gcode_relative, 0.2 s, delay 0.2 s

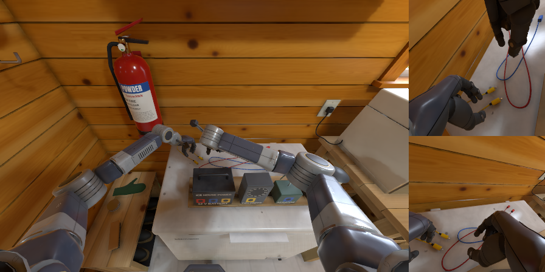R 587 -35 169, 13 25 -96, 75 -65 -7, 14, tips 15 26 125, 15 67 126, 6 43 75, -10 40 66, -22 39 60. L 632 82 100, -4 -4 -100, -80 60 0, 22, tips 15 -28 124, 24 -65 125, 7 -66 125, -10 -40 66, -22 -39 60. Base. Head 0 42. Camera 119 0 689, 74 0 -67, 0 -100 0

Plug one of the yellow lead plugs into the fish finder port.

T1 G91 G1 X-0.6 Y3.0 Z-4.4 A0.0 B0.0 C-0.5 S14.0
T2 G91 G1 X4.2 Y-6.4 Z-13.6 A0.0 B-0.2 C-0.8 S22.4
